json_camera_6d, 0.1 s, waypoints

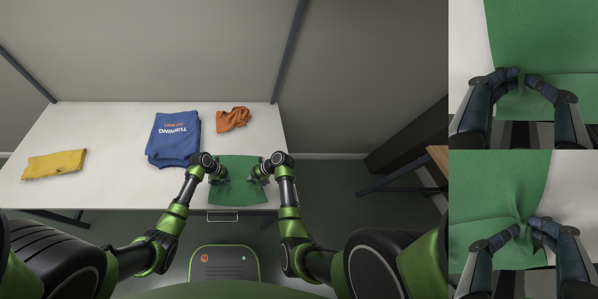R 169 169 943, 0 53 85, 100 0 0, 13, tips 0 -13 142, 12 16 145, -12 18 145. L -27 169 944, 0 54 84, 100 1 0, 9, tips 0 13 142, 12 -14 144, -12 -12 144. Base. Head 0 57. Camera 1705, 0 -54 -84
{"right": {"position": [0.169, 0.169, 0.943], "rotation": [0.002, -0.845, 0.535, 1.000, -0.001, -0.004], "gripper": 0.013, "thumb": [0.000, -0.013, 0.142], "index": [0.012, 0.016, 0.145], "middle": [-0.012, 0.018, 0.145]}, "left": {"position": [-0.027, 0.169, 0.944], "rotation": [0.007, -0.845, 0.535, 1.000, 0.006, -0.003], "gripper": 0.009, "thumb": [0.000, 0.013, 0.142], "index": [0.012, -0.014, 0.144], "middle": [-0.012, -0.012, 0.144]}, "base": [0.000, 0.000, 0.000], "head": [0.001, 1.000]}

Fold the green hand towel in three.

{"right": {"position": [0.173, 0.170, 0.945], "rotation": [0.007, -0.841, 0.541, 1.000, 0.003, -0.008], "gripper": 0.017, "thumb": [0.000, -0.016, 0.144], "index": [0.012, 0.018, 0.145], "middle": [-0.012, 0.018, 0.145]}, "left": {"position": [-0.031, 0.169, 0.944], "rotation": [0.000, -0.846, 0.533, 1.000, 0.001, 0.001], "gripper": 0.015, "thumb": [0.000, 0.016, 0.144], "index": [0.012, -0.016, 0.146], "middle": [-0.012, -0.014, 0.145]}, "base": [0.000, 0.000, 0.000], "head": [-0.008, 1.002]}
